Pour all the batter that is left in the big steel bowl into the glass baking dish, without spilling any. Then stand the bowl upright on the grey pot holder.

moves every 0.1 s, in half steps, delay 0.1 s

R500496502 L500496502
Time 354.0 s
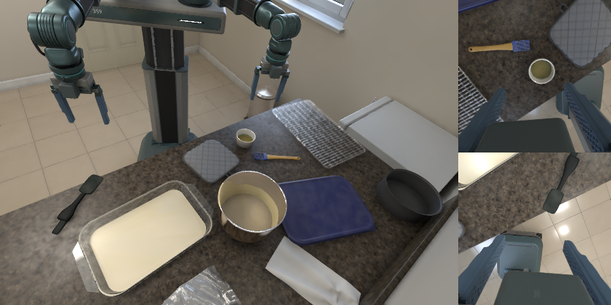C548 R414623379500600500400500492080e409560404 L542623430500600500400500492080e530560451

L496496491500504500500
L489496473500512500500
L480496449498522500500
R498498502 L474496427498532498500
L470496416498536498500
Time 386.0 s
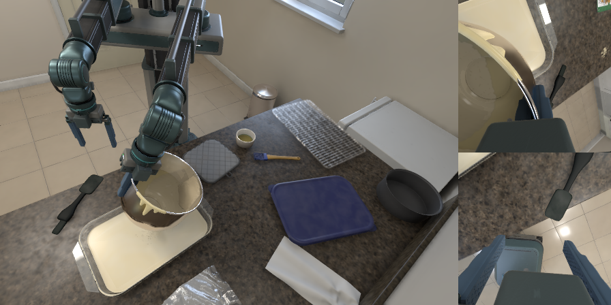C548 R414647379500600500400500492080e409584405 L448642339461591486414458469003e473584373

L559516591512500470500
L557512593512500472500
L554508595509502473500
L552504596509502475500
L550502598509500477500
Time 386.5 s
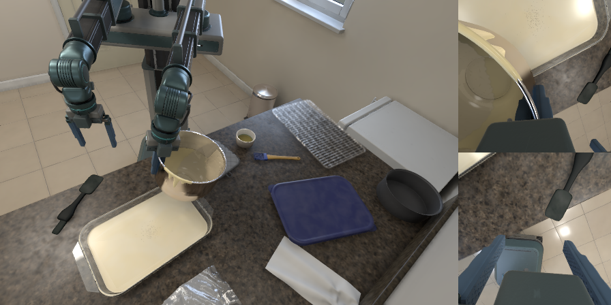C548 R414647379500600500400500492080e409584404 L461646360480598493408479468003e474584388

L548498597508500479500
L545498599506500481500
L541496600506500481500
L539494600508500481500
L532494592507500485500
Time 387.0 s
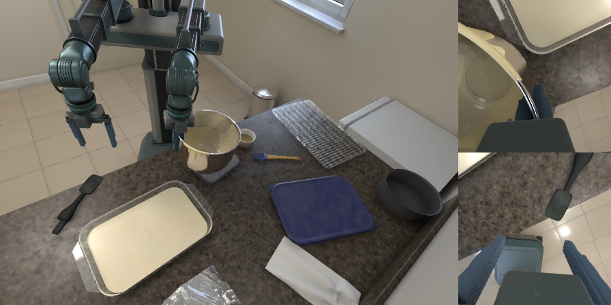C548 R414647379500600500400500492080e409584404 L474647388497600499406496467003e476584414

L526492583504500489500
L519492567504500491500
L513492547504500493500
L505492526
hold
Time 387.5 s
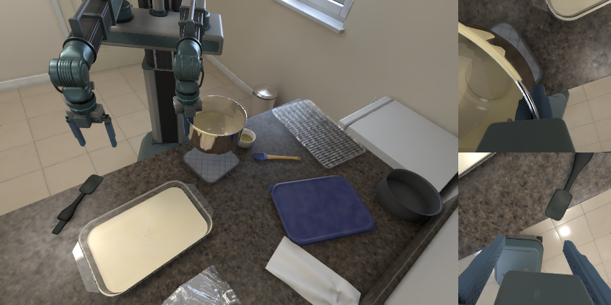C548 R414647379500600500400500492080e409584404 L479647403501600501406501466003e477584427

L500492502501500494500
hold
L500492502501500494500
hold
hold
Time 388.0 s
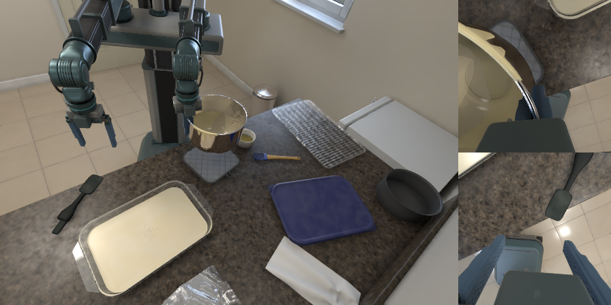C548 R414647379500600500400500492080e409584404 L479647403503600501406503466003e476584427

hold
R500500502 L501496504
R500512502e500516498 L501508504e498516498
R500530502e500532498 L502526502503500495500e498532498
R500548502e500544500 L500544502e499544496
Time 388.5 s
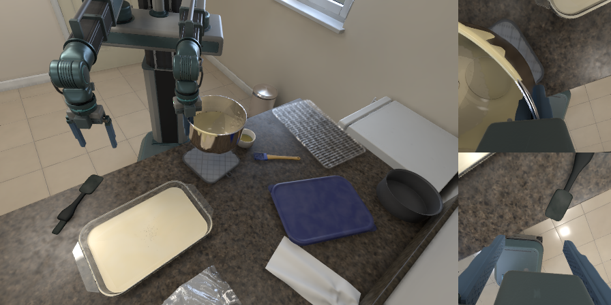C548 R414650379500600500400500492080e409587404 L479650403503600501406503466003e476587427

R500556502e500546500 L500554502e500546500
R500554502e500546500 L499552504e500546502
R499554504e500546500 L499550504e500546502
R500554502e500546500 L500552502e500546500
R498552502e500546500 L500550502e500546500
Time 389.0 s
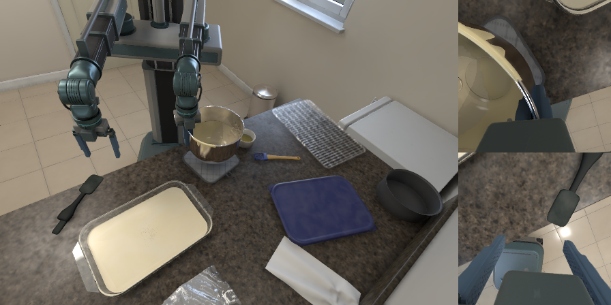C548 R414662379500600500400500492080e409597404 L479661403503600502406503466003e476597427

R498544502e498546500 L502540502e500546500
R499528504e500530500 L501524504e500530502
L499504504
R500496502
hold
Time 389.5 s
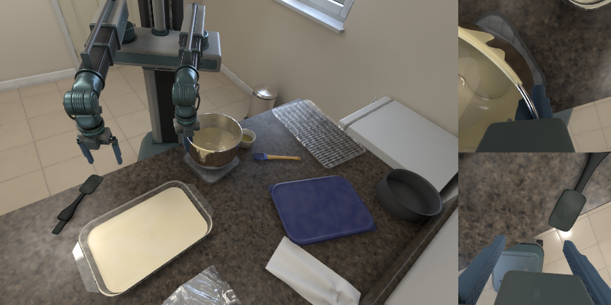C548 R414669379500600500400500492080e409606404 L479669403504600502406505467003e476606427

hold
hold
L502498502498500502537
hold
hold
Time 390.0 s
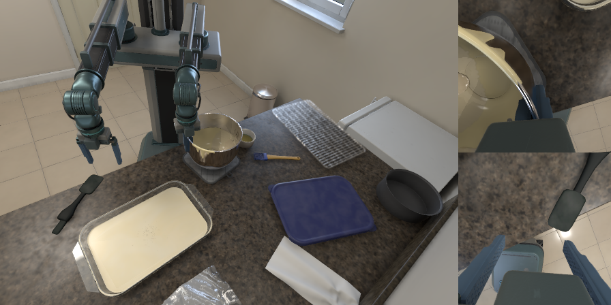C548 R414669379500600500400500492080e409606404 L479669403503600501406503466003e476606427

hold
hold
hold
hold
hold
